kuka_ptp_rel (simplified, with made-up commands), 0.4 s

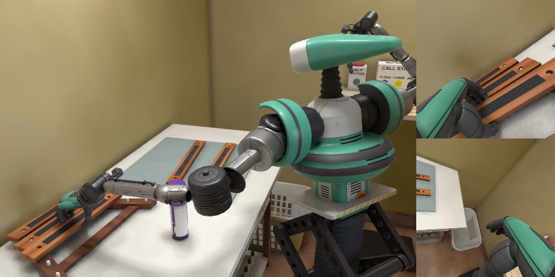R joints 125 89 -64 117 -83 104 -151, 366 -371 380, 0 0 -100, 100 0 0, 96, tips 15 -12 123, 21 106 124, 4 106 125, -13 107 122, -28 104 102. L joints 121 118 -115 82 88 -33 -1, 347 748 46, 25 4 -97, -80 -56 -23, 46, tips 15 -14 125, 21 -76 126, 4 -75 126, -12 -75 122, -27 -71 109. Torso joints 217. Base. Camera -752 877 698, 82 -45 -36, -49 -87 -3

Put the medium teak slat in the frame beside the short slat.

R: PTP_REL {A1 0.00, A2 0.12, A3 0.01, A4 0.00, A5 0.04, A6 -0.03, A7 -0.09}
L: PTP_REL {A1 -1.34, A2 0.12, A3 2.39, A4 1.00, A5 -1.05, A6 -2.79, A7 1.94}
L: GRIP(53.3)
L: SET_thumb({thumb_x -0.1, thumb_y 5.2, thumb_z -0.3})
L: SET_index({index_x 0.1, index_y -6.6, index_z 0.1})
L: SET_middle({middle_x -0.1, middle_y -6.8, middle_z -0.2})
L: SET_ring({ring_x -0.1, ring_y -6.2, ring_z 0.1})
L: SET_little({little_x -0.2, little_y -7.2, little_z 0.0})
